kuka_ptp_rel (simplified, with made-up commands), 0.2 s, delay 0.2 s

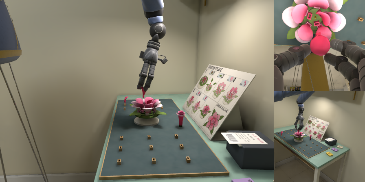R joints 105 18 -129 94 -65 29 -99, 710 -107 994, -33 -7 -94, -15 -98 12, 30, tips 0 -27 177, 15 29 178, -15 21 177. Torso joints 850. Base. Camera 436 -926 1174, 28 93 -23, 96 -29 -2

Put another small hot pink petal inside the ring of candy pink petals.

PTP_REL {A1 -2.00, A2 0.11, A3 0.64, A4 -1.03, A5 -0.12, A6 -1.39, A7 -0.66}
GRIP(15.1)
SET_torso({t1 4.0})
